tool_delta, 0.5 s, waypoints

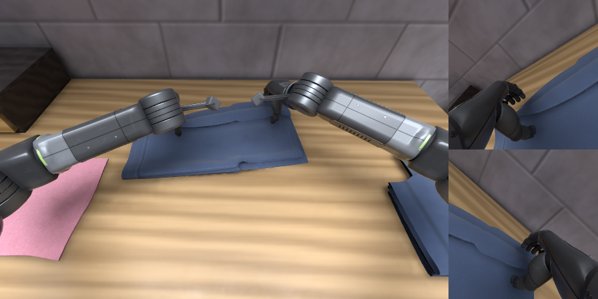R 141 424 529, -4 96 28, -12 -28 95, 63, tips 15 7 124, 21 86 126, 4 86 125, -13 86 121, -28 88 109. L -138 422 470, -6 96 26, 25 27 -93, 63, tips 15 -8 124, 21 -85 125, 4 -86 125, -12 -86 122, -28 -88 109. Base. Head 0 40. Camera 464, 0 76 65, 100 0 0

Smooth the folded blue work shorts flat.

R503495505493500499500t500500500i500500500r500500500l500500500 L507503506509500502501t500501500i500500500r499501500l499500500
